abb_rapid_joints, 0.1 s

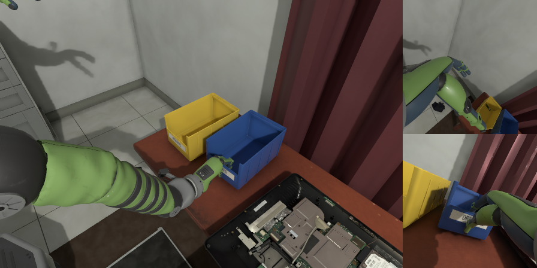R joints 5 82 -10 69 -10 -47 4, 888 -209 38, 61 14 -78, 79 -7 61, 4, tips 15 33 146, 23 51 143, 6 52 144. L joints -18 2 2 133 72 -40 1, 606 177 523, 69 -43 -58, -48 -87 6, 118, tips 15 27 141, 23 -110 144, 6 -110 144. Torso joints 283. Camera 533 -563 669, 45 58 -68, 78 -63 -1
T_ROB_R: MoveAbsJ [5.2,82.5,-9.9,68.6,-10.5,-47.1,3.6], vmax, fine, tool0;
T_ROB_R: g_MoveTo 3.6;
T_ROB_R: Set_thumb [14.7,33.0,145.8];
T_ROB_R: Set_index [22.6,51.1,143.1];
T_ROB_R: Set_middle [6.3,52.0,143.7];
T_ROB_L: MoveAbsJ [-17.8,2.4,1.6,132.6,71.9,-39.6,1.0], vmax, fine, tool0;
T_ROB_L: g_MoveTo 118.1;
T_ROB_L: Set_thumb [15.1,27.5,140.9];
T_ROB_L: Set_index [23.2,-110.2,143.8];
T_ROB_L: Set_middle [6.1,-110.3,143.7];
Set_torso [283.1];

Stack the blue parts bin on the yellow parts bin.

T_ROB_R: MoveAbsJ [2.3,78.8,-10.4,78.5,-2.5,-54.2,-0.3], vmax, fine, tool0;
T_ROB_R: g_MoveTo 0.0;
T_ROB_R: Set_thumb [16.4,49.8,144.5];
T_ROB_R: Set_index [20.9,42.3,139.6];
T_ROB_R: Set_middle [6.0,47.7,141.3];
T_ROB_L: MoveAbsJ [-17.8,2.6,1.5,132.7,71.5,-39.7,1.4], vmax, fine, tool0;
Set_torso [284.7];
